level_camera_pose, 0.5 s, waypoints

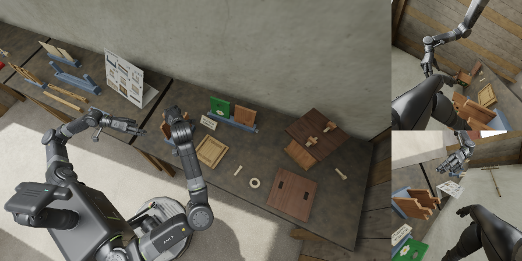R -171 803 486, 32 71 63, -89 0 46, 96, tips 15 -12 123, 24 105 124, 6 106 125, -10 40 66, -21 39 60. L -427 933 489, 61 78 14, -74 49 46, 96, tips 15 12 123, 24 -105 124, 6 -106 125, -10 -40 66, -21 -39 60. Base. Camera 1251, -12 89 45, 99 13 0
R457701372532571563411500546096t500500500i500500500m500500500r500500500l500500500 L393733372561578514426549546096t500500500i500500500m500500500r500500500l500500500 B500500500

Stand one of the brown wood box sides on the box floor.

R457701372532570563411500546096m499500500r500500501l500500501 L394734371561578512427550547096i499500500l499500501
